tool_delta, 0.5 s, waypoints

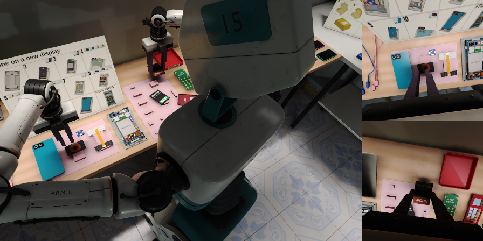R -25 774 849, 0 100 -1, 84 1 54, 56. L -318 766 428, 0 100 0, 85 0 53, 18. Base. Camera 1665, 10 81 58, 99 -12 0

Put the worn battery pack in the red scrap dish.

R574590503500501500494 L500500500 B500500500
